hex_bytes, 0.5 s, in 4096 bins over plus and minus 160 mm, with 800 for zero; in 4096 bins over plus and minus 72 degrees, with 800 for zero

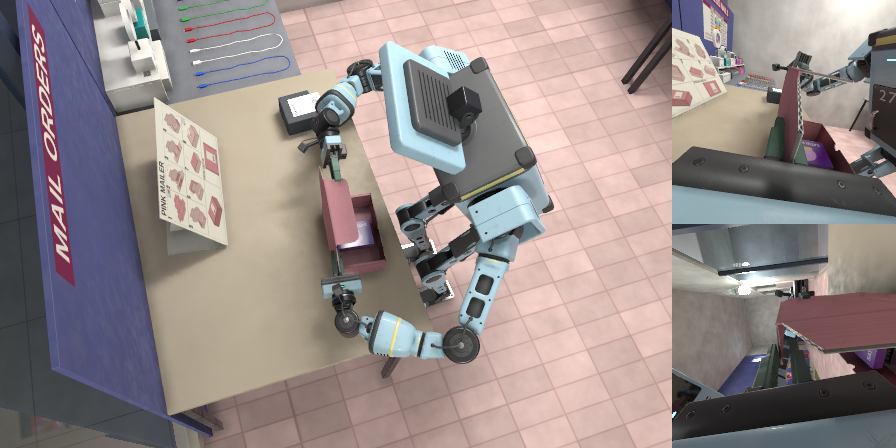R 43 1455 825, 17 0 -98, -12 99 -2, 16. L 40 1521 610, -17 0 99, 99 0 17, 3. Base. Camera 1682, 2 91 42, 100 -3 0

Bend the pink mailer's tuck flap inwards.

81775C68E80D802A24B91800800800800800800FFD800800800
